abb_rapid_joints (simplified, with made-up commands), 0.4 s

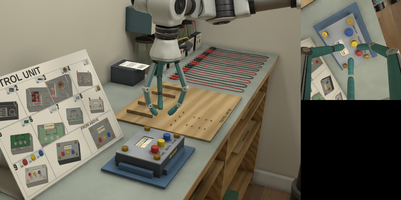R joints 74 -2 -76 79 -109 101 134, 435 193 161, 0 0 -100, -55 83 0, 33, tips 0 -24 199, 20 11 199, -19 11 199. Torso joints 458. Base. Camera 45 1179 616, 37 -85 -37, -91 -41 5
MoveAbsJ [74.3,-2.1,-76.4,79.3,-108.8,100.7,134.3], v10, fine, tool0;
g_MoveTo 33.3;
Set_thumb [0.0,-24.1,199.5];
Set_index [19.7,11.2,199.4];
Set_middle [-19.5,11.1,199.4];
Set_torso [457.7];
Set_base [0.0,0.0,0.0];

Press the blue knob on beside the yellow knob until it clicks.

MoveAbsJ [76.0,-4.0,-75.4,77.3,-107.8,101.8,134.2], v60, fine, tool0;
g_MoveTo 59.4;
Set_thumb [0.0,-36.3,199.6];
Set_index [31.2,17.7,199.5];
Set_middle [-31.0,18.7,199.5];
Set_base [-0.1,0.1,0.0];
